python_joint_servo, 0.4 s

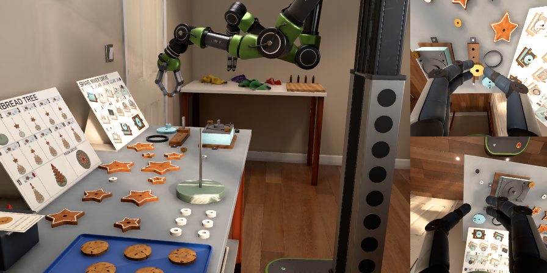R joints 0 -3 129 -44 -112 -118, 409 -296 1150, 3 -1 -100, -11 99 -1, 27, tips 0 -23 145, 12 21 146, -12 21 146. L joints -25 28 72 -6 -59 -163, 650 -52 1070, 1 -9 -100, 98 -20 3, 16, tips 0 17 145, 12 -16 146, -12 -17 146. Torso joints 836. Base. Camera 435 1549 1302, 4 -97 -25, -100 -5 1
right.servo_j([-0.001, -0.054, 2.253, -0.774, -1.951, -2.060])
right.gripper.move(0.027)
right.move_thumb(0.000, -0.023, 0.145)
right.move_index(0.012, 0.021, 0.146)
right.move_middle(-0.012, 0.021, 0.146)
left.servo_j([-0.442, 0.491, 1.260, -0.110, -1.031, -2.850])
left.gripper.move(0.016)
left.move_thumb(0.000, 0.017, 0.145)
left.move_index(0.012, -0.016, 0.146)
left.move_middle(-0.012, -0.017, 0.146)
torso.move(0.836)
base.move(0.000, 0.000, 0.000)

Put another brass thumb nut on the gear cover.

right.servo_j([-0.003, -0.053, 2.254, -0.776, -1.952, -2.060])
left.servo_j([-0.441, 0.490, 1.262, -0.108, -1.033, -2.851])
left.gripper.move(0.001)
left.move_thumb(0.000, 0.010, 0.143)
left.move_index(0.012, -0.010, 0.144)
left.move_middle(-0.012, -0.012, 0.144)
base.move(-0.011, -0.006, -0.001)
